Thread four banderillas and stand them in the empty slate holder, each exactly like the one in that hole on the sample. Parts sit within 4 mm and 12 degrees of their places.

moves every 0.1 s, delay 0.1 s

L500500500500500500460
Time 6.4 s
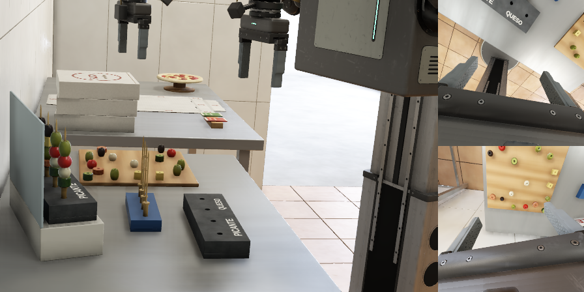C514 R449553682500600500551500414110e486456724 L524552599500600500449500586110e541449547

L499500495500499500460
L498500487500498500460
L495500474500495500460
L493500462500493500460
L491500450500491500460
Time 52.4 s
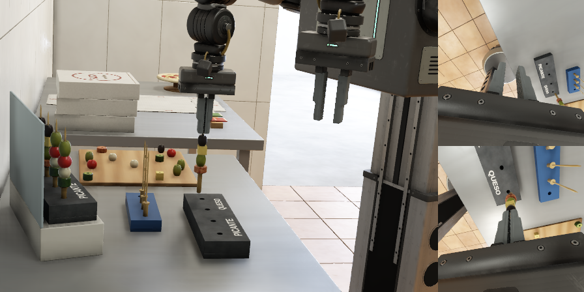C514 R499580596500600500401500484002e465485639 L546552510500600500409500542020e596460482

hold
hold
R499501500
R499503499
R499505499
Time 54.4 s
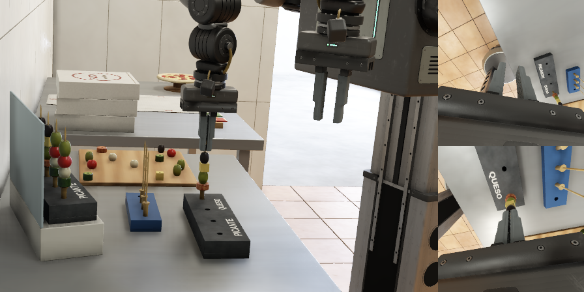C514 R499589595500600500402500482002e464493636 L546552510500600500409500542020e596459482

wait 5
R500500500500500500518
hold
hold
hold
hold
R500495501
R500487501
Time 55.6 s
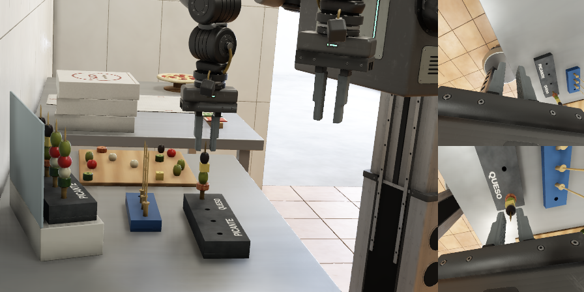C514 R499589595500600500402500482020e464493636 L546552510500600500409500542020e596459482

R499477501
R499469501499501500517
R493472505499502500500
R485481510498503500500
R473495518497505499500
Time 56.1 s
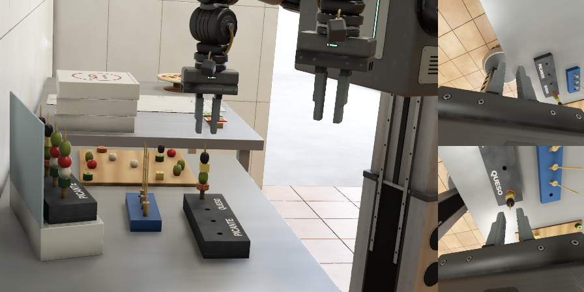C514 R499579596500600499401500483026e464485640 L546552510500600500409500542020e596459482

R463506526495507499500
R454514535493509499500
R450517543492510500500e485518579
R450518550492511500500e492519585
R453518555492511500500e500520589
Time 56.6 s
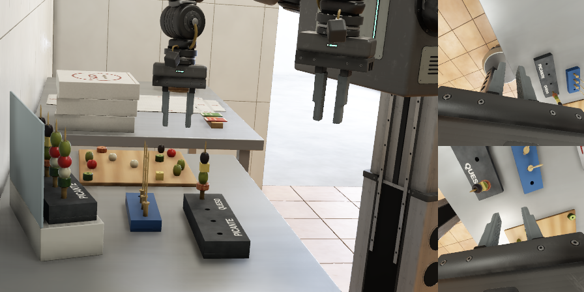C514 R481581609501600490400500495037e457489667 L545552510500600500409500542020e596460482

R458518560491512501500e509522594
R463517562491512501500e518522593
R469518566491512501500e528523592
R472518568491511501500e536520586
R475518568492511502500e542519579
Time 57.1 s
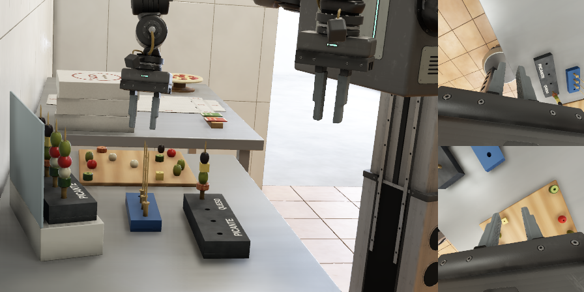C514 R461589637497597476401500514037e462499710 L545552510500600500409500542020e596460482

R473518568492512503500e546516571
R470518567492512503500
R466517566491512503500
R464518563492512503500
R463519561492512503500
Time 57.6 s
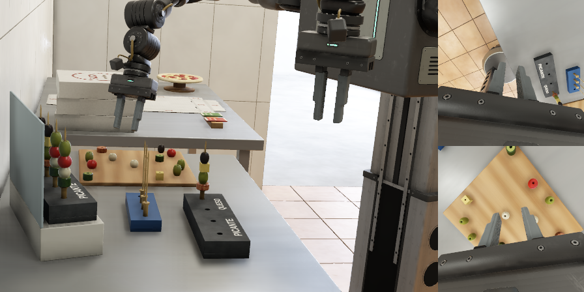C514 R448598669488593465405500532037e483507742 L546552510500600500409500542020e596460482

R466519554493510503500
R470519547494509503500
R477517534496507503500
R484514523497505503500
R491509513498503502500
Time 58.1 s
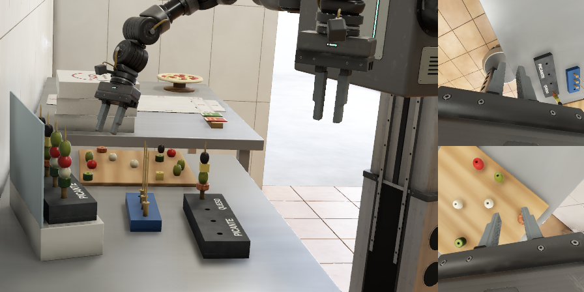C514 R432607694478588457412500547037e492510750 L546552510500600500409500542020e596460482

R496504506
R499501501
hold
hold
hold
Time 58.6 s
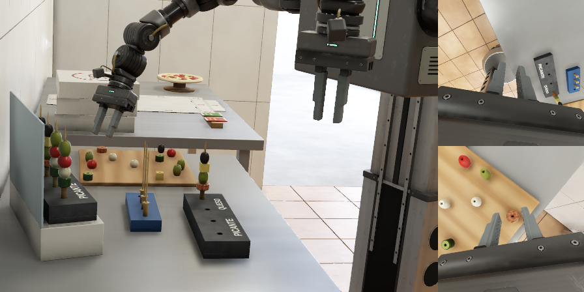C514 R430610698475586456413500549037e492510750 L546552510500600500409500542020e596460482

hold
R499504498
R499510497
R499517497
R500520499500500500497
R500520500
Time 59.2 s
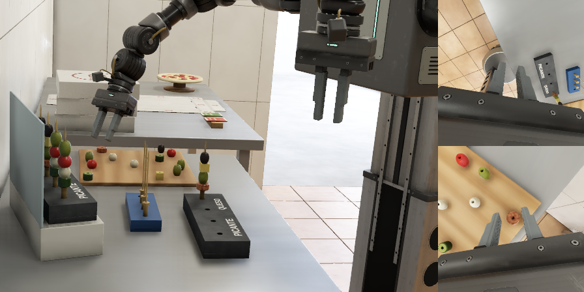C514 R430613697475586456413500549037e490511748 L546552510500600500409500542020e596460482

R501516500
R501509500
hold
R500500500
R500500500500500500497
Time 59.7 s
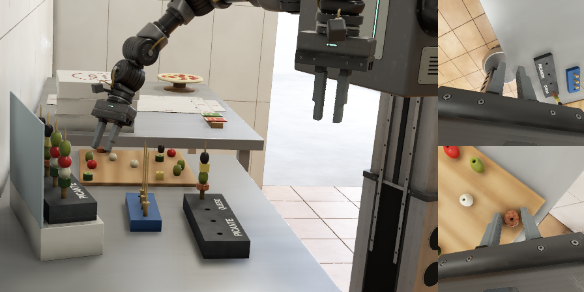C514 R430620697475586456413500549034e488514746 L546552510500600500409500542020e596460482

hold
R500500500500500500497
hold
R500499500500500500497
hold
